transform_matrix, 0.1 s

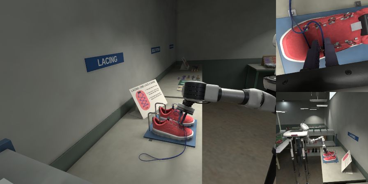R 668 -135 113, 29 45 -84, 95 -2 31, 12. Base. Camera 564 745 639, 40 -86 -32, -92 -39 -9
matrix: -0.124 0.950 0.288 0.668 0.891 -0.021 0.454 -0.135 0.437 0.313 -0.843 0.113; gripper: 0.012
base: 0.000 0.000 0.000

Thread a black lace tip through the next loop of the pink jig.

matrix: -0.124 0.950 0.288 0.666 0.891 -0.021 0.454 -0.138 0.437 0.312 -0.844 0.119; gripper: 0.019
